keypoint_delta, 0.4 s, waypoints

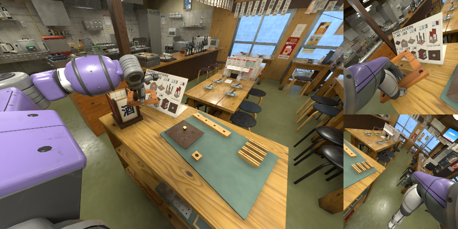R 505 202 -49, 0 100 0, 65 0 76, 96, tips 15 -12 123, 21 106 124, 4 106 125, -13 107 122. L -152 306 518, 0 100 2, 26 2 -96, 22, tips 15 -28 124, 24 -65 125, 6 -65 125, -10 -43 56. Base. Head 40 37. Camera 556, 0 60 80, 100 0 0

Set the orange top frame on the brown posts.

R500500500t500500500 L377472597501500521491500483t503470488i498516495m499515493r500500500 B500500500 E500500
